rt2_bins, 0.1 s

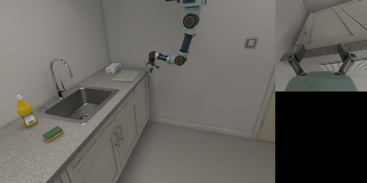R 438 23 901, 25 2 -97, -5 100 1, 96. Base. Camera -485 1472 1531, 54 -71 -44, -81 -58 -7

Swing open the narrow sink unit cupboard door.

0 129 115 117 129 115 127 0 128 128 128
